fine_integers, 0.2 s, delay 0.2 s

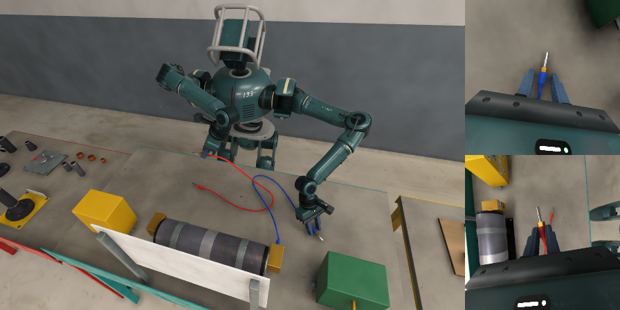R 434 -23 286, 6 -50 -87, -99 -13 1, 14. L 483 427 15, 28 32 -90, 75 -66 0, 32. Base. Camera 989 319 918, -65 -27 -71, -31 95 -7
43407,-2269,28614,20620,-18015,5478,1367,48264,42741,1516,-26450,-11864,-5965,3201,0,0,0

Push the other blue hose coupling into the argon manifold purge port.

43423,-2266,28612,20622,-18016,5470,0,48292,42742,1508,-26457,-11859,-5964,0,5,-3,-1
